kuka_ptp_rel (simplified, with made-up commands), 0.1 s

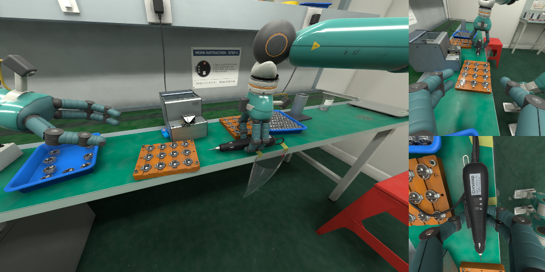R joints 59 65 -42 117 -118 89 65, 451 -250 21, 8 -1 -100, -99 11 -9, 32, tips 0 -26 146, 12 23 147, -12 23 147. L joints 60 65 -45 100 -49 49 -168, 475 85 112, -4 -91 -42, -100 4 1, 84, tips 0 51 145, 12 -49 146, -12 -50 146. Torso joints 377. Base. Head -18 31. Camera 180 -28 241, 81 -27 -52, -31 -95 0

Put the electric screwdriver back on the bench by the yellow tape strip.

R: PTP_REL {A1 -0.03, A2 -0.04, A3 -0.04, A4 -0.08, A5 -0.05, A6 -0.06, A7 -0.04}
R: GRIP(19.6)
R: SET_thumb({thumb_x 0.0, thumb_y -4.3, thumb_z 1.0})
R: SET_index({index_x 0.0, index_y 3.6, index_z 1.0})
R: SET_middle({middle_x 0.0, middle_y 3.6, middle_z 1.0})
L: GRIP(83.7)
